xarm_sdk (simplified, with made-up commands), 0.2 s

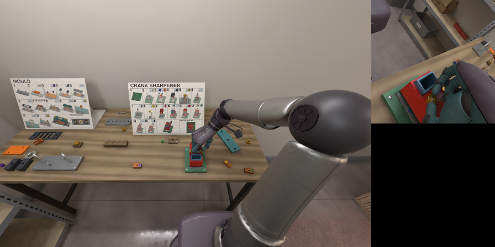R 388 88 870, -3 8 -100, -47 88 9, 5, tips 18 31 106, 19 60 108, 6 43 71, -9 40 63, -21 39 57. Base. Head 0 45. Camera 23 153 1417, 71 0 -71, 0 -100 0
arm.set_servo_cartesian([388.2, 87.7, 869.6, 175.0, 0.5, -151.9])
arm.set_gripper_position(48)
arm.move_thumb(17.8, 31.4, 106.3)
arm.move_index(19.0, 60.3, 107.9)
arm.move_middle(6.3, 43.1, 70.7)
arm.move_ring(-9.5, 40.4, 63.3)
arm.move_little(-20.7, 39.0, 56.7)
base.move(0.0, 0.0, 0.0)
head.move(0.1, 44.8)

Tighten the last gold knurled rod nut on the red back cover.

arm.set_servo_cartesian([388.4, 86.2, 869.1, 175.5, -2.8, -190.8])
arm.set_gripper_position(0)
arm.move_thumb(18.1, 38.5, 102.5)
arm.move_index(19.6, 51.4, 103.5)
arm.move_middle(6.3, 43.1, 68.5)
arm.move_ring(-9.5, 40.5, 61.0)
arm.move_little(-20.3, 39.9, 55.1)
base.move(0.0, 0.1, 0.0)
